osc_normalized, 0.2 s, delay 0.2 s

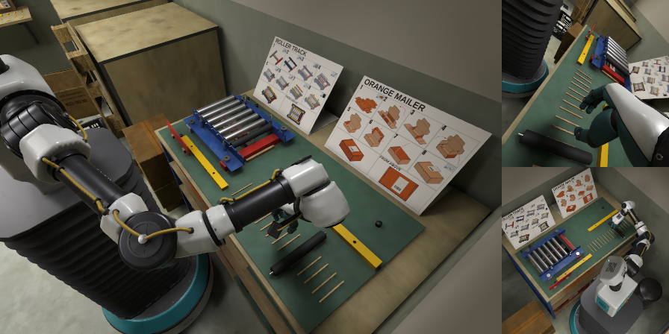R 364 -548 143, 0 0 -100, 21 98 0, 34, tips 15 23 124, 24 71 126, 6 71 125, -10 40 66, -21 39 60. Base. Camera 81 -792 757, 42 54 -73, 74 -66 -6

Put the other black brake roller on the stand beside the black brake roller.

[0.000, -0.002, -0.001, 0.000, 0.000, 0.000, 0.30, 0.000, 0.000, 0.000, 0.000, 0.000, 0.000, 0.000, 0.000, 0.000, 0.000, 0.000, 0.000, 0.000, 0.000, 0.000, -0.078, -0.174, 0.049]
